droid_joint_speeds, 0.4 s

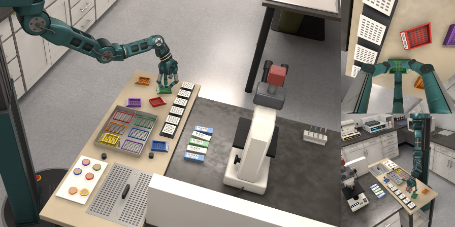R joints -17 46 48 -32 -70 -124, 649 115 952, 0 0 -100, -82 57 0, 20, tips 0 -18 152, 16 9 152, -16 9 153. Torso joints 775. Base. Camera 240 -1376 2136, 22 72 -66, 97 -22 8

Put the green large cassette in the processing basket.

[0.00, 0.01, -0.07, -0.01, 0.05, 0.04, 0.86, 0.000, 0.000, 0.000, 0.000, 0.000, 0.000, 0.000, 0.000, 0.000, 0.000, 0.000, 0.000, 0.000]
